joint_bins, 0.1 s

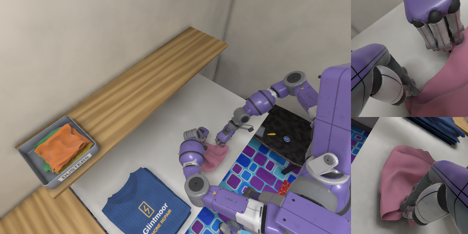R joints 106 51 -122 109 93 -22 -28, 399 -114 811, -4 1 -100, 26 97 0, 0, tips 14 43 124, 21 49 125, 3 49 125, -13 47 121. L joints 90 17 -92 69 101 -45 -47, 506 -58 811, -3 -2 -100, -6 100 -1, 0, tips 14 -54 120, 22 -48 125, 4 -50 125, -13 -47 121. Torso joints 452. Base. Camera 304 435 1826, 36 -42 -83, -76 -65 0

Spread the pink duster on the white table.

130 130 129 130 129 126 128 0 128 128 128 128 128 128 128 128 128 128 128 128 130 129 129 131 128 127 130 1 128 128 128 128 128 128 128 128 128 128 128 128 128 128 128 128
